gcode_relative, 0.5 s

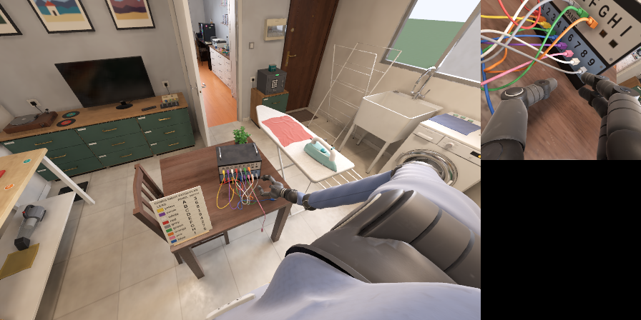R 661 -565 805, 89 19 -41, 39 -80 46, 42, tips 0 -18 177, 15 47 178, -15 46 178. Base. Camera 123 -55 1738, 61 -39 -69, -54 -84 0

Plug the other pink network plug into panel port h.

G91 G1 X-32.9 Y-14.2 Z43.2 A0.0 B0.0 C0.0 S41.7
